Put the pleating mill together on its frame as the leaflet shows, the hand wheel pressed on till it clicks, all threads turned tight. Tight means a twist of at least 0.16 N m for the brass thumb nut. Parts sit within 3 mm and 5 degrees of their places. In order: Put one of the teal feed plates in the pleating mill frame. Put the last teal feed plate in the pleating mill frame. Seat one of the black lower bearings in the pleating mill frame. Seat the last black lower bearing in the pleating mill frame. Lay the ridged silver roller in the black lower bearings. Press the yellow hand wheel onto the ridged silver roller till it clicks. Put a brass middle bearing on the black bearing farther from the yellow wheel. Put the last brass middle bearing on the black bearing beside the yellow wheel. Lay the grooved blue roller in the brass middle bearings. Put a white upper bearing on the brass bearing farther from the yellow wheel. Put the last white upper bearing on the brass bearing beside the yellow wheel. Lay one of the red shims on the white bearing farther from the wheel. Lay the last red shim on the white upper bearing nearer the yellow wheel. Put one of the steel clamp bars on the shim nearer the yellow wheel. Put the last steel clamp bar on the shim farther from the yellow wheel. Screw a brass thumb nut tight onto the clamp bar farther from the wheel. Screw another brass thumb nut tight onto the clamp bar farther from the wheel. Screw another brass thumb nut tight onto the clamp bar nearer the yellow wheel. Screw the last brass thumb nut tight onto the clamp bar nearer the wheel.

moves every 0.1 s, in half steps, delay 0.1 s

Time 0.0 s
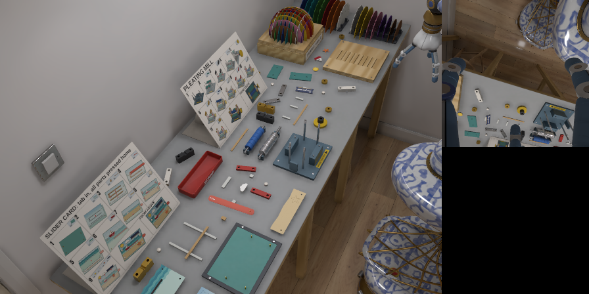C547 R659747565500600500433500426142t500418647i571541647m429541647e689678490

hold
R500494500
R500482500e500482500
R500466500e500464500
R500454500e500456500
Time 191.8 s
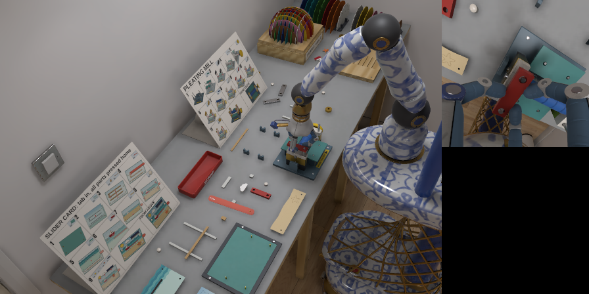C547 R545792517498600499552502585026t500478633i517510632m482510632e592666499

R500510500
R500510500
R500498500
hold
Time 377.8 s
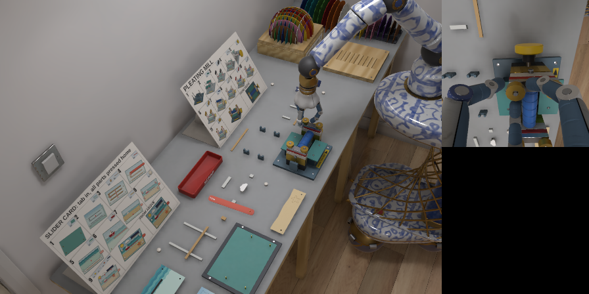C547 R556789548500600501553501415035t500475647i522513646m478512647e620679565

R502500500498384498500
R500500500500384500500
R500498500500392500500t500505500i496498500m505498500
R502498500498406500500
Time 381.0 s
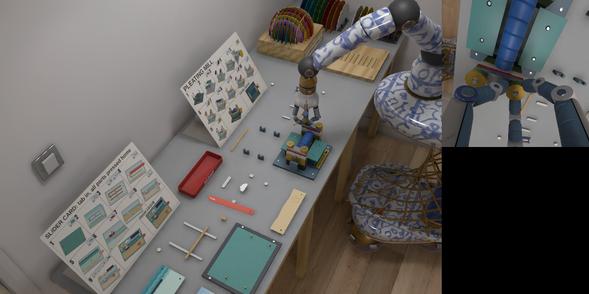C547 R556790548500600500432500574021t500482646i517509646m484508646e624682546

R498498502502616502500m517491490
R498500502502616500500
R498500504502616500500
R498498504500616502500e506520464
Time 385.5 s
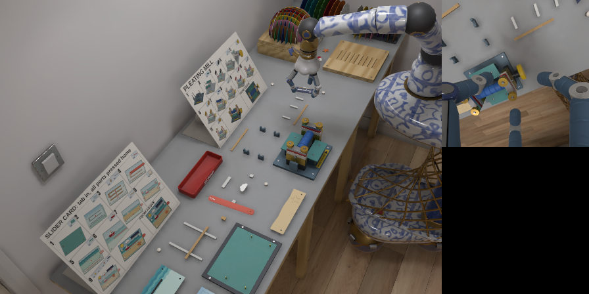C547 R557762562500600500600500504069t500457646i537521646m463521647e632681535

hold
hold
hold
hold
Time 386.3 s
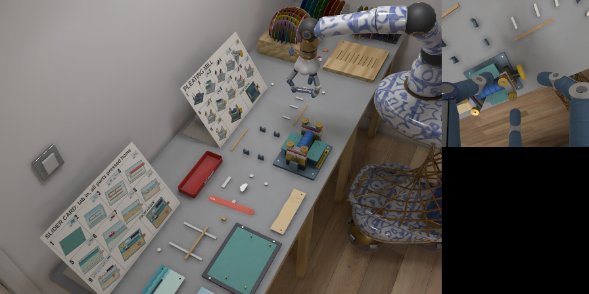C547 R557762562500600500600500504069t500457646i537521646m463521647e632681535

done
